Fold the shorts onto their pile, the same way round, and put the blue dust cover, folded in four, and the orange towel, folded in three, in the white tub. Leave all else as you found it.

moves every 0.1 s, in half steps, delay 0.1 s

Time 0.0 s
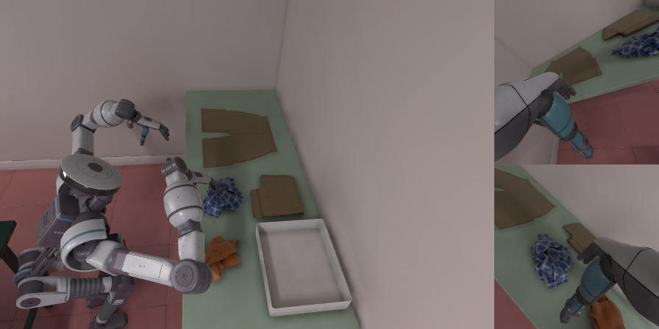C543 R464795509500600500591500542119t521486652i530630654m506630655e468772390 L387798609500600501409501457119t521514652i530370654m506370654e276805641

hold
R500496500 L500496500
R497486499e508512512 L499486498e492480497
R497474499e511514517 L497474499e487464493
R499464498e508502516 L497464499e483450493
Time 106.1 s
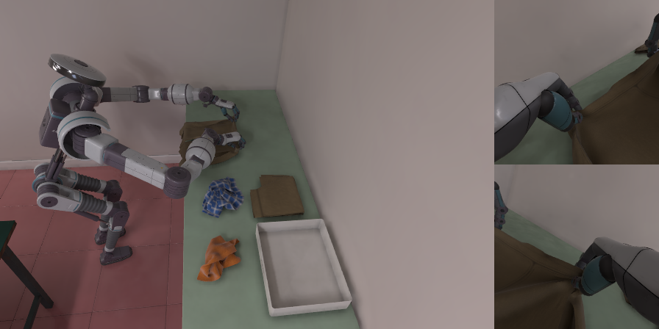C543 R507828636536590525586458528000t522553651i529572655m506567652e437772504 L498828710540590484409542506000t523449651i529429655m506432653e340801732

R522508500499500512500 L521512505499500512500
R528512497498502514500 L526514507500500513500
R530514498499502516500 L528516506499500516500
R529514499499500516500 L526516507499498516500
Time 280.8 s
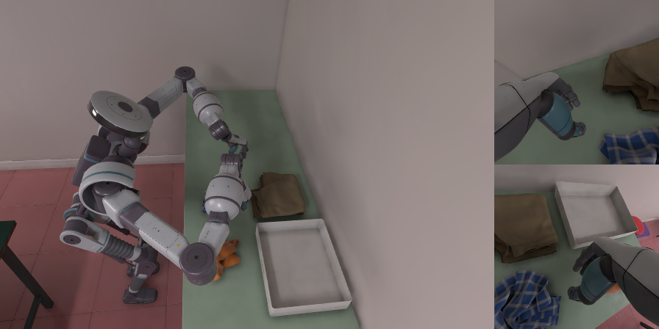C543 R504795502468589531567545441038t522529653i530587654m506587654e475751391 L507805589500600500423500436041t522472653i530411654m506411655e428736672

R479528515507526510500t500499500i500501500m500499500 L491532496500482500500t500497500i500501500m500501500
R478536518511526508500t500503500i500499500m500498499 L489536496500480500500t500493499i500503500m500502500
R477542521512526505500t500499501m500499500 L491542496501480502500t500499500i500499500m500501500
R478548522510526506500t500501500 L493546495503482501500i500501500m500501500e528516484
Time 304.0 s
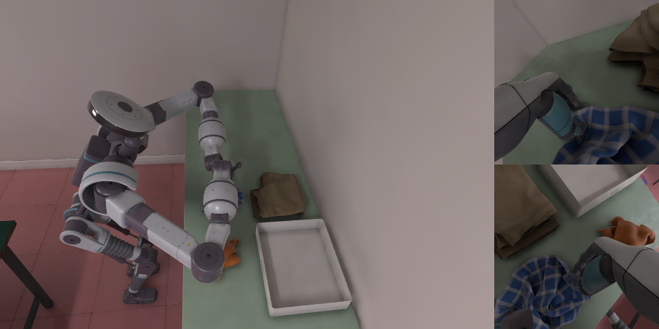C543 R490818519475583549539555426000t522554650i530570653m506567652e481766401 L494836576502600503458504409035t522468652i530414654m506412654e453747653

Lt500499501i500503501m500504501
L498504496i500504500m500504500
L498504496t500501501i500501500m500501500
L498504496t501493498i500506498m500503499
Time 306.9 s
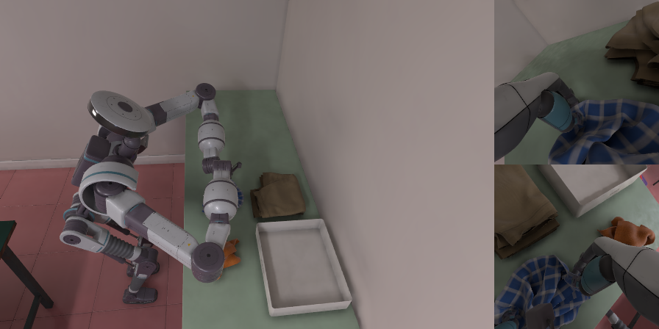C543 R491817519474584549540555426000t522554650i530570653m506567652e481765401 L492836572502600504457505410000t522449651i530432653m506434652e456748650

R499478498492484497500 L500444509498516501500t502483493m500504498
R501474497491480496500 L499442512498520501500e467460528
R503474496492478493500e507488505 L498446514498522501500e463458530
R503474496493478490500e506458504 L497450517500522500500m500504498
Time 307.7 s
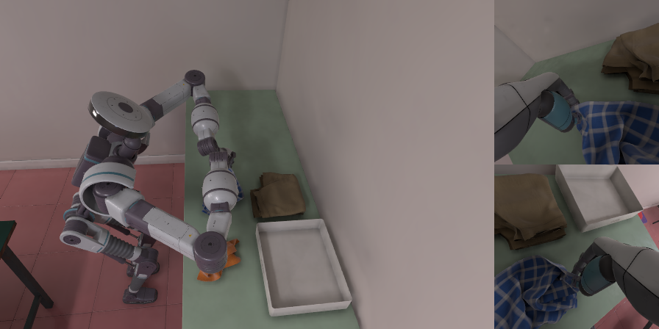C543 R491807517471591531564542436000t522553650i530569653m506567652e484752404 L492815578501600502434503425000t522449651i530433654m506434652e440735663

R504478498494478492500e499446503 L494468528498520501500
R504476498493478490500e499454503 L494468528498520501500
R502474499493478490500 L494468528498520501500
R502476499493478490500 L494468528498520501500
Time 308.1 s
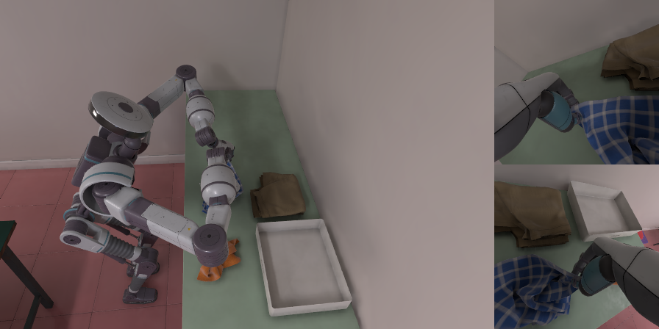C543 R492802516473594521577534446000t522553650i530569653m506567652e484742405 L490808584501600501423501436000t521449651i529433654m506434652e427733671

R503474501493478490500 L494466528498520501500
R502474499494476492500 L495464525498520501500
R500470500494476492500 L494462523497520499500
R500466500495478489500 L493460521499518498500e440496523
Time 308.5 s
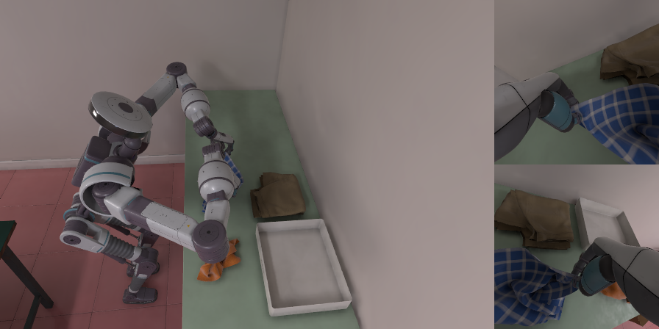C543 R493797516477596512587526459000t522553650i530569653m506567652e484739406 L489801590500600500414500448000t521449651i529433654m506434652e414733678

R496466502496480487500 L492458520501516497500
R498462501497480486500 L490458516501516497500
R498460501498478487500 L488458517501516497500
R498456501498478487500e487468487 L489454519500516496500
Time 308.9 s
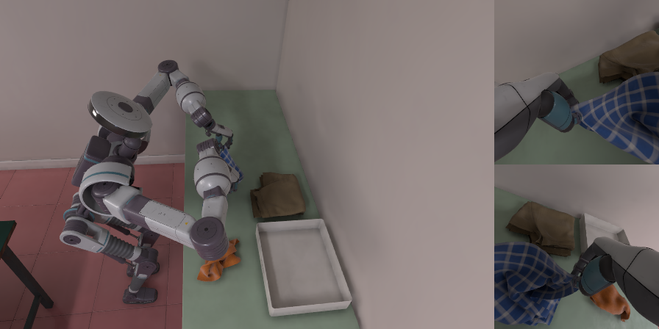C543 R493789516484599505595517473000t521553650i530569653m506567652e483734405 L487792594501600501408501460000t521449651i529433654m506434652e402733683

R496452502499480485500m500496499 L488452517500514496500
R496448500499480485500 L488450515500514496500
R497448499498478487500t503516494 L488450515501516497500
R499448498498478487500i499488496 L489450514501516497500
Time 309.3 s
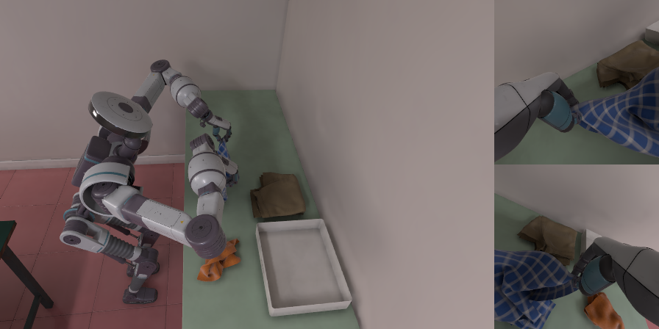C543 R493779516494600502599506489000t521553650i530568653m506567653e480727403 L484781598505600501405505470000t521449651i529433654m506434652e391734686

R498446501500478487500 L490448512500516496500
R496444502500480487500i499487495e482474482 L492446511500514496500e473516505
R496442500498480487500t503517493i500487495m500495498e480472483 L496444509500514496500e482516505
R497440499498486487500e483472488 L496444506502510495500e487502502
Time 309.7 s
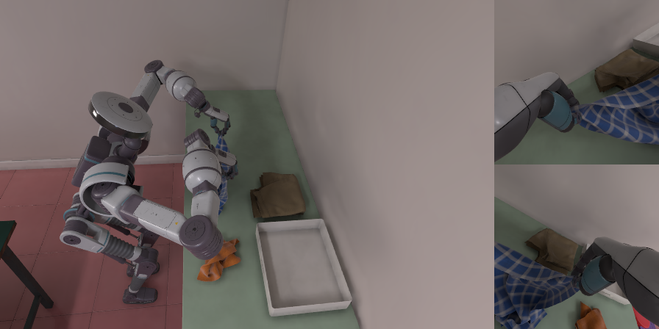C543 R493767516504600501600496505000t520553651i529568653m506567653e477723399 L482770600508600501402508482000t521449651i529433654m506435652e383737687

R500440500501492488500e486474494 L498440505502506495500
R500436500502496490500e487470497 L499434503501502493500e499492498
R497434499502500490500 L499432503500500491500e503498501
R497430499502500490500 L499432503502500490500e506494499
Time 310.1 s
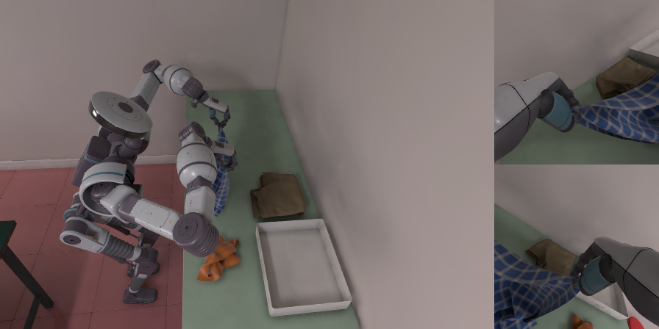C543 R493754516513599501598487513000t521553651i530567653m506566653e473716397 L482757602512599501402512487000t521449651i529433654m506435652e382736688

R498428501501500493500 L499430503502500490500e509486496
R498424501501500493500 L499424503502500490500e515488495
R500424500502500490500 L499424503503500492500e516486496
R500428500502500490500 L500430500501500493500e513480496
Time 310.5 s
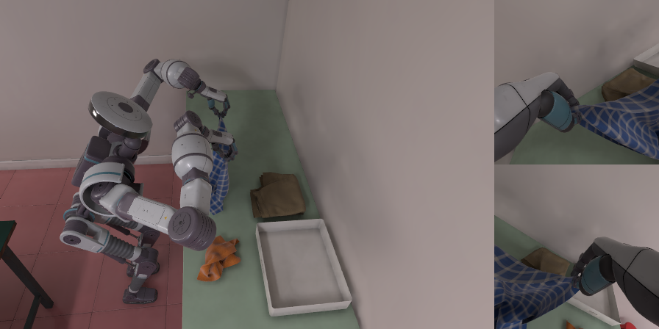C543 R492738516519598502597481512000t521553651i530567653m506566653e470709398 L482741602520598502403520487000t521449651i529433653m506435652e383734687

R497434499500500491500e498482510 L500434500501500493500
R497448499e504492512 L500448500502500495500e516490496
R500464500500500496500 L500462500500500496500e521502496
R503482501 L501482502e512502496
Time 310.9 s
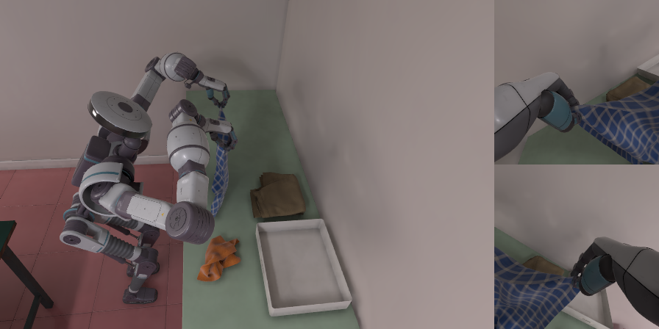C543 R492724515525597503596475512000t521553651i530567653m506566653e469705400 L481727602525597503404525488000t521449651i529433653m506435652e386731686

L500494500
L500500500
hold
hold
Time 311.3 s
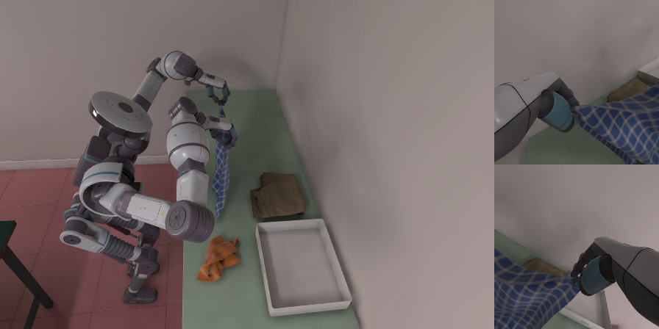C543 R492721516526597503596474512000t521553651i530567653m506566653e469704400 L482724602525597503404526488000t521449651i529433653m506435652e388731686

R500500500 L500500500
hold
hold
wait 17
R505490497 L506492504502500499500
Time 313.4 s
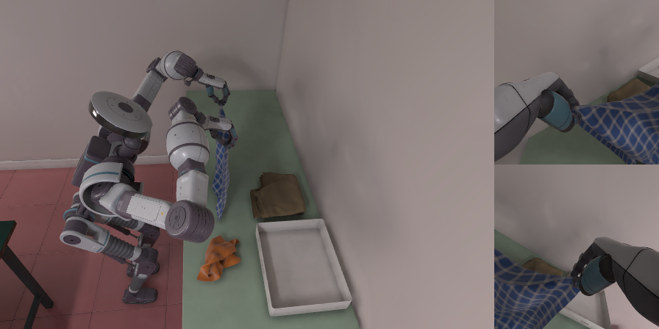C543 R492721516526597503596474512000t521553651i530567653m506566653e469704400 L482724602525597503404526488000t521449651i529433653m506435652e388731686

R515480495 L513482509
R525470492 L521470514
R530464489t503518493 L527464518
R532460488 L530462519
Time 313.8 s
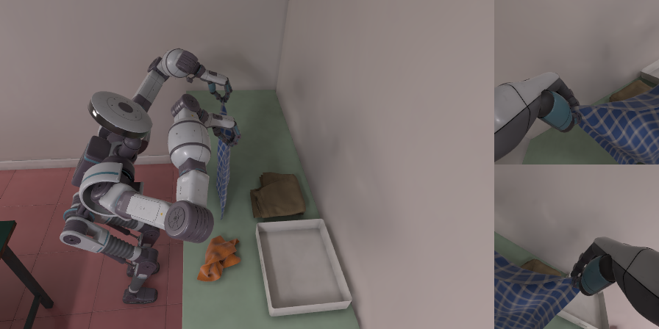C543 R496717514526597503596474512000t521553651i530567653m506566653e469704399 L485720605526597503404526488000t521449651i529433653m506435652e390730685

R530460489502502499500 L529462517
R524468490 L522468513
R517478494i499487495 L514478511
R510488497 L507488505
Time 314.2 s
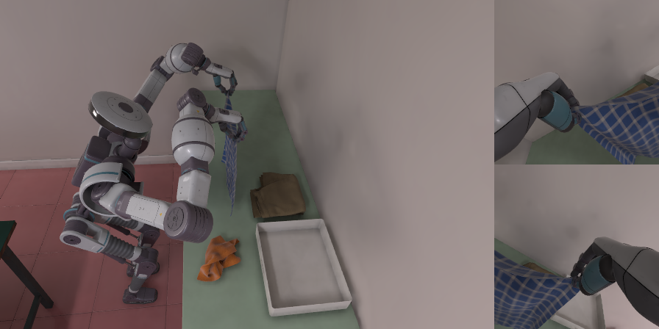C543 R502709512526597503596474511000t521553651i530567653m506566653e468703399 L490712608525597503404526488000t521449651i529433653m506435652e394728684

Rm501495498e495494498
hold
hold
hold
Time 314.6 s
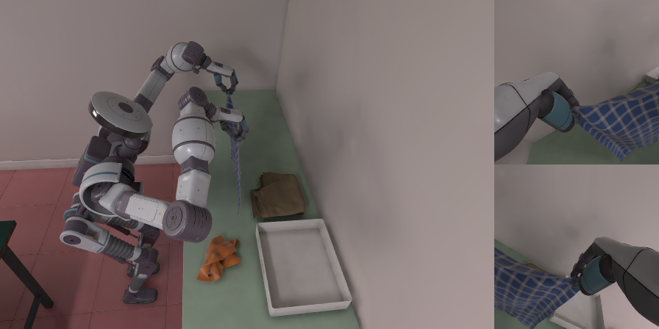C543 R503708512526597503596474511000t521552651i530567653m506566653e467702399 L491711608526597504404526488000t521449651i529433653m506435652e395727684

hold
hold
hold
hold
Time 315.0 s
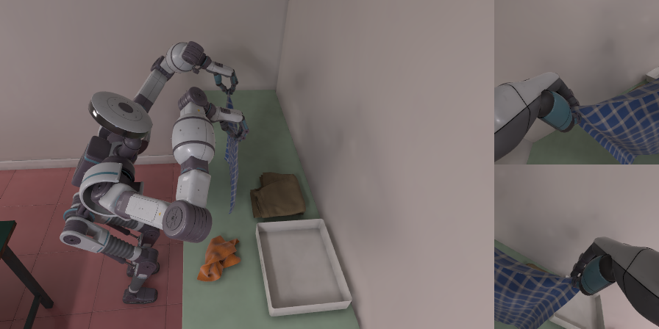C543 R503708512526597503596474511000t521552651i530567653m506566653e467702399 L491712608526597504404526488000t521449651i529433653m506435652e395727684

hold
hold
hold
hold
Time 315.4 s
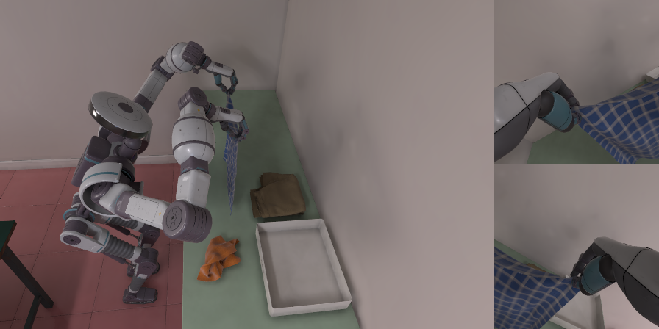C543 R503708512526597503596474511000t521552651i530567653m506566653e467702399 L491712608526597504404526488000t521449651i529433653m506435652e395727684

hold
hold
hold
hold
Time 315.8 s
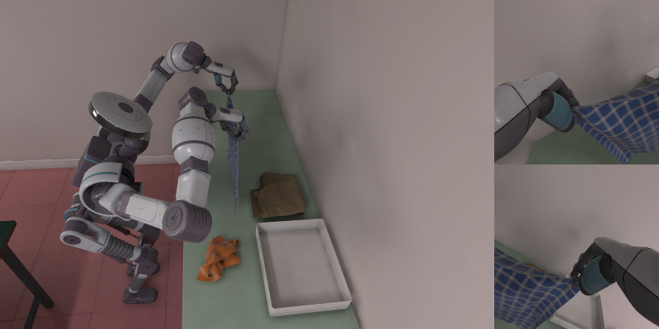C543 R503708512526597503596474511000t521552651i530567653m506566653e467702399 L491712608526597504404526488000t521449651i529433653m506435652e395727684

hold
hold
hold
hold
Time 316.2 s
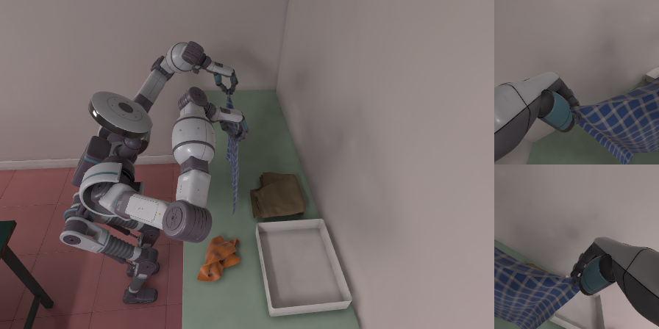C543 R503708512526597503596474511000t521552651i530567653m506566653e467702399 L491712608526597504404526488000t521449651i529433653m506435652e395727684

hold
hold
hold
hold
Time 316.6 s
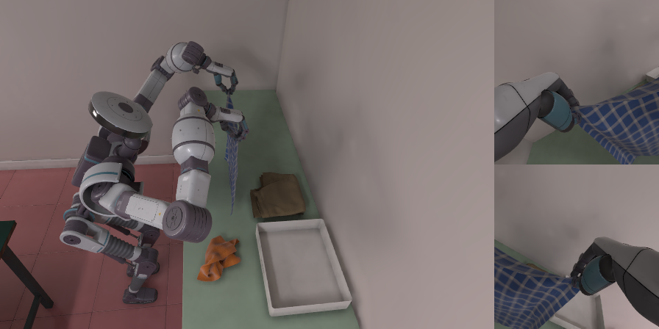C543 R503708512526597503596474511000t521552651i530567653m506566653e467702399 L491712608526597504404526488000t521449651i529433653m506435652e395727684

hold
hold
hold
hold
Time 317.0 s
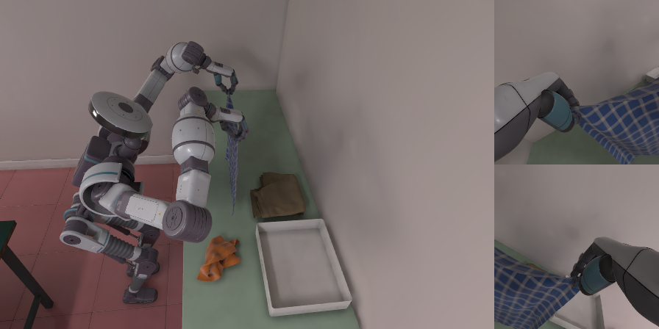C543 R503708512526597503596474511000t521552651i530567653m506566653e467702399 L491712608526597504404526488000t521449651i529433653m506435652e395727684

hold
hold
hold
hold
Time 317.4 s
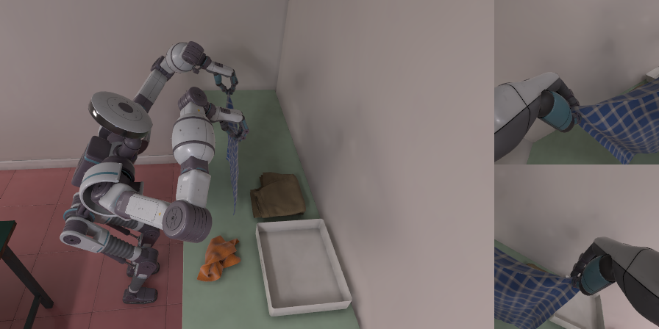C543 R503708512526597503596474511000t521552651i530567653m506566653e467702399 L491712608526597504404526488000t521449651i529433653m506435652e395727684

hold
hold
hold
hold
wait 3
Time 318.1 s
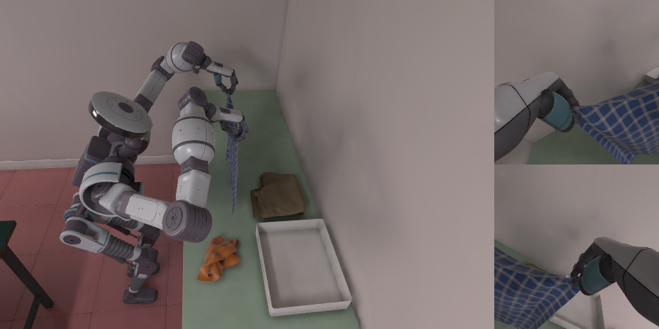C543 R503708512526597503596474511000t521552651i530567653m506566653e467702399 L491712608526597504404526488000t521449651i529433653m506435652e395727684

hold
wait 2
B500501503
B499502511
B499504522
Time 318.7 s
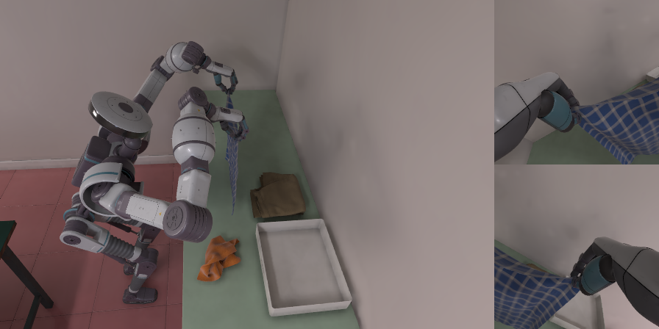C543 R503708513526597504596474512000t521552651i530567653m506566653e468702399 L490711609526597504404526487000t521449651i529433653m506435652e394727684

B498507532
B498509542
B497510551
B496512558
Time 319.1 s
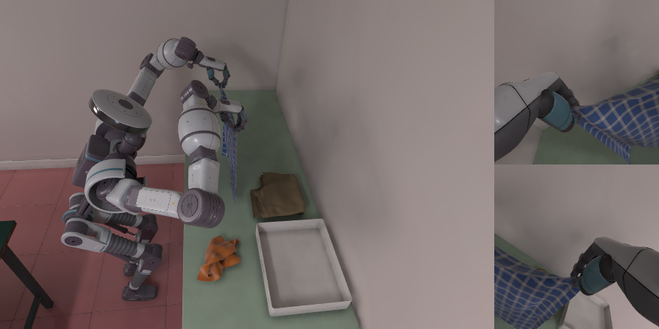C543 R501708532525597506594474522000t521552651i530567653m506566653e476702412 L478712626525597507406526477000t521449651i529433653m506435652e378727689

B496513565
Rt504519493 B496514571
B495515575
Ri499487495m500494497 B494516578
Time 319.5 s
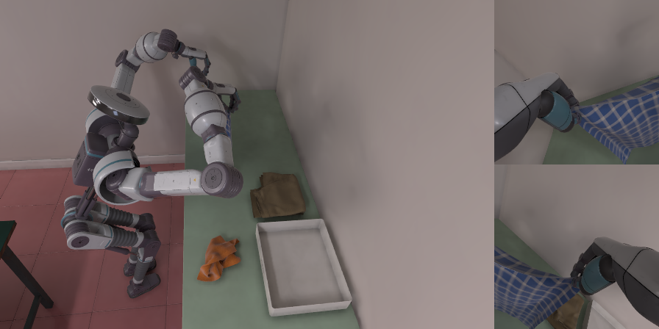C543 R492708567524597511588474540000t520553651i530567653m506567653e491702443 L450712655523597511413526459000t521449651i529433654m506434652e341727696

Rt504519492 B495516580
L497498499 B495516580
B495516579
B495515577
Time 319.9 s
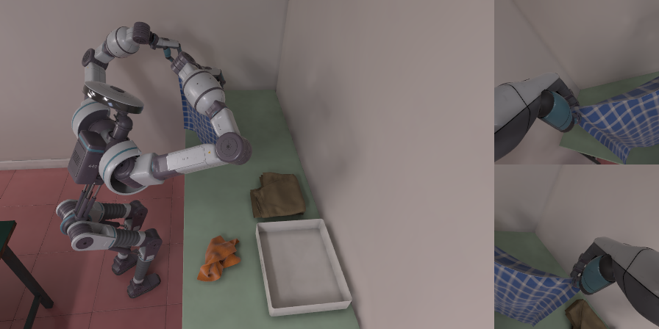C543 R472708605520597516576474560000t520553652i531566654m506567653e500702485 L410712681520597516425526439000t521449651i529433654m506434652e295727695

B495514573
B495514568
B496513562
B497511555
